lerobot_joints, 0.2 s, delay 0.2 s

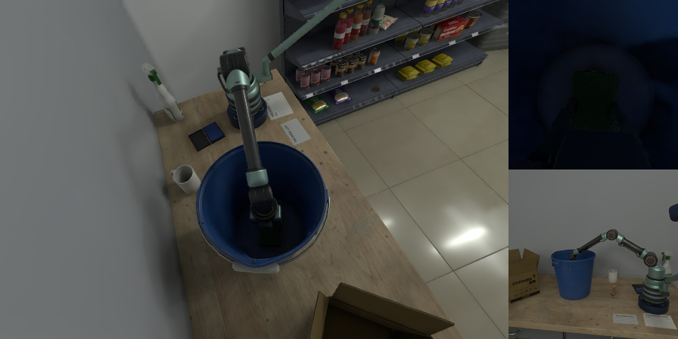R joints 5 54 69 54 11, 536 -47 946, 4 0 -100, -28 -96 -1, 48. Camera 758 -50 1664, -53 1 -85, 24 96 -14
{"j1.pos": 5.0, "j2.pos": 54.5, "j3.pos": 69.1, "j4.pos": 54.1, "j5.pos": 11.4, "grip.pos": 61}

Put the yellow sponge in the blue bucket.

{"j1.pos": 5.0, "j2.pos": 56.1, "j3.pos": 69.0, "j4.pos": 52.5, "j5.pos": 11.5, "grip.pos": 59}
